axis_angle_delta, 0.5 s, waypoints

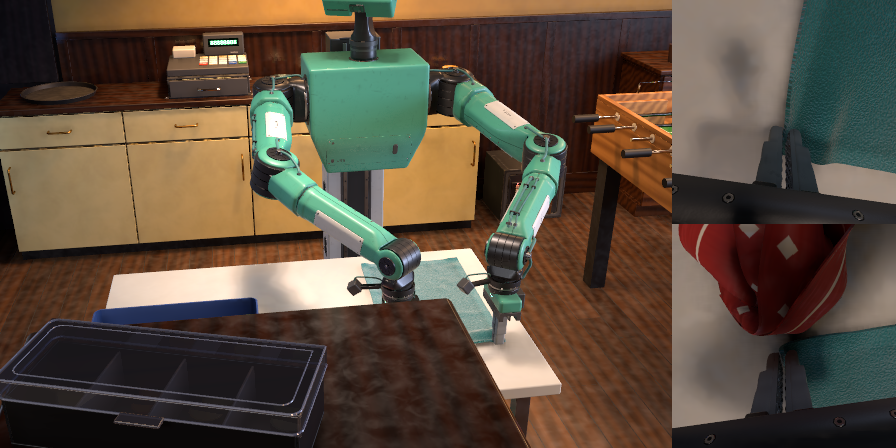R 748 -57 17, -1 1 -100, -100 2 1, 4. L 754 166 16, 0 -1 -100, -100 2 0, 5. Base. Camera 2127 -396 954, -90 14 -42, 16 99 -1

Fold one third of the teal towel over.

right position: -1.3 0.1 2.2; rotation: -1.00 -0.03 -0.02 0.2; gripper: 0.5
left position: -1.2 0.2 2.2; rotation: 0.96 0.28 -0.04 0.4; gripper: 0.6
base: 0.0 0.0 0.0
